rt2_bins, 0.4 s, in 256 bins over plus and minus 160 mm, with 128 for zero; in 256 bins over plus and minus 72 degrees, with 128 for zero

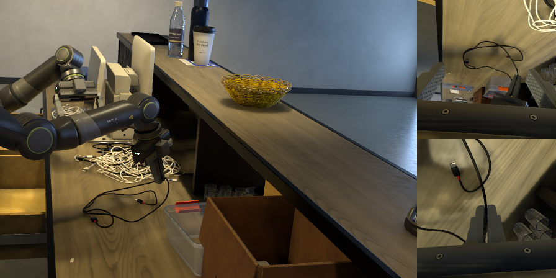R 719 29 79, 29 13 -95, 70 65 31, 3. L 531 250 174, 17 -62 -76, 97 26 0, 110. Camera 406 -1380 600, 29 92 -27, 96 -27 9

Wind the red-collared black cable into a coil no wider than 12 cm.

0 143 155 105 140 122 109 246 128 128 128 128 128 128 0
